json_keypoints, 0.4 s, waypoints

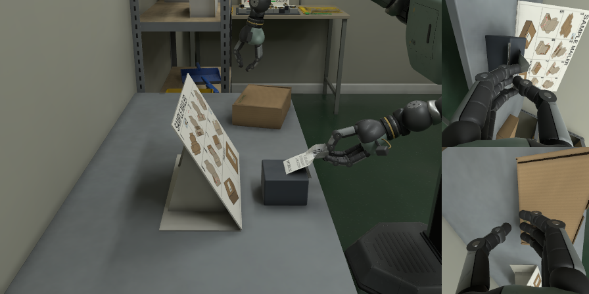R 705 -168 189, 20 -6 -98, -94 27 -21, 14, tips 0 -16 145, 23 15 146, 0 15 146, -23 15 146. L 532 479 118, 90 -2 -43, 43 -1 90, 0, tips 0 4 143, 23 0 144, 0 -9 147, -23 1 144. Base. Camera 817 1576 624, -1 -91 -40, -100 1 -1
{"right": {"points": [681.0, -161.1, 306.1, 720.9, -172.8, 192.2, 689.1, -163.6, 185.2], "thumb": [0.0, -16.3, 144.7], "index": [23.0, 15.1, 146.4], "middle": [0.0, 15.2, 146.4], "ring": [-23.0, 15.2, 146.3]}, "left": {"points": [423.6, 481.9, 169.3, 536.1, 479.1, 126.6, 527.5, 479.2, 108.6], "thumb": [0.0, 3.8, 143.0], "index": [23.0, -0.4, 144.0], "middle": [0.0, -9.2, 147.3], "ring": [-23.0, 0.6, 144.1]}, "base": [0.0, 0.0, 0.000]}

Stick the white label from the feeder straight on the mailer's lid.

{"right": {"points": [682.1, -161.2, 304.9, 721.8, -172.9, 191.0, 690.0, -163.8, 184.0], "thumb": [0.0, -16.7, 144.8], "index": [23.0, 15.3, 146.4], "middle": [0.0, 14.5, 146.0], "ring": [-23.0, 15.4, 146.3]}, "left": {"points": [447.8, 401.4, 187.0, 559.4, 394.5, 142.4, 550.5, 395.1, 124.5], "thumb": [0.0, -2.3, 140.2], "index": [23.0, -0.3, 143.7], "middle": [0.0, 2.8, 142.3], "ring": [-23.0, 0.6, 143.8]}, "base": [0.1, 0.1, 0.000]}
